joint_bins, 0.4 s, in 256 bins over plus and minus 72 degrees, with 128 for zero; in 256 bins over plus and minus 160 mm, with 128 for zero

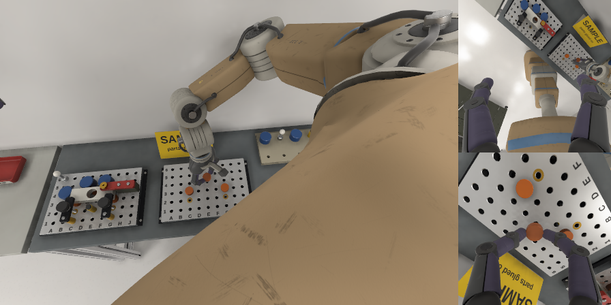R joints 62 29 -101 96 -68 -27 62, 301 -215 74, -1 0 -100, -4 100 0, 23, tips 0 -20 145, 0 19 146. L joints 148 -10 -136 75 -49 68 -94, 403 78 527, 0 0 -100, 0 -100 0, 126, tips 0 75 146, 0 -74 147. Torso joints 670. Base. Head -49 60. Camera 60 -51 722, 33 -38 -87, -75 -66 0

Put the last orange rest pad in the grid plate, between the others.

127 126 128 124 130 128 125 16 128 128 128 128 128 128 128 128 128 128 128 128 128 255 128 128 128 128 128 128 128 128 128 128 128 128
